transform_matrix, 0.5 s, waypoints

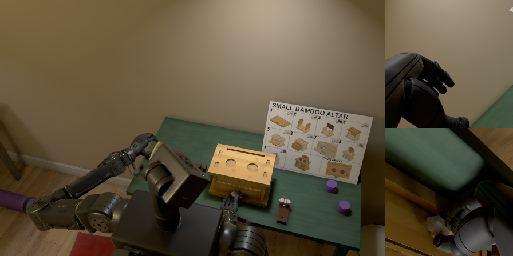R 466 -100 47, 99 -2 12, 12 20 -97, 14, tips 13 25 104, 18 51 105, 4 52 105, -10 49 103, -23 49 91. L 510 272 204, 66 -24 -71, -67 24 -70, 43, tips 12 -11 104, 18 -67 105, 3 -67 105, -10 -67 102, -24 -69 92. Base. Camera -415 -268 1342, 66 25 -70, 30 -95 -6
right matrix: 0.002 0.123 0.992 0.466 -0.980 0.200 -0.023 -0.100 -0.201 -0.972 0.121 0.047; gripper: 0.014; thumb: 0.013 0.025 0.104; index: 0.018 0.051 0.105; middle: 0.004 0.052 0.105; ring: -0.010 0.049 0.103; little: -0.023 0.049 0.091
left matrix: -0.339 -0.670 0.661 0.510 -0.941 0.239 -0.240 0.272 0.003 -0.703 -0.711 0.204; gripper: 0.043; thumb: 0.012 -0.011 0.104; index: 0.018 -0.067 0.105; middle: 0.003 -0.067 0.105; ring: -0.010 -0.067 0.102; little: -0.024 -0.069 0.092
base: 0.000 0.000 0.000

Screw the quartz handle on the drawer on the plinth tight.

right matrix: 0.008 0.119 0.993 0.466 -0.365 0.925 -0.108 -0.099 -0.931 -0.362 0.051 0.047; gripper: 0.000; thumb: 0.017 0.056 0.090; index: 0.017 0.035 0.099; middle: 0.003 0.044 0.102; ring: -0.010 0.043 0.101
left matrix: -0.341 -0.666 0.664 0.510 -0.940 0.241 -0.241 0.271 0.001 -0.706 -0.708 0.205; thumb: 0.013 -0.011 0.104; middle: 0.002 -0.066 0.105
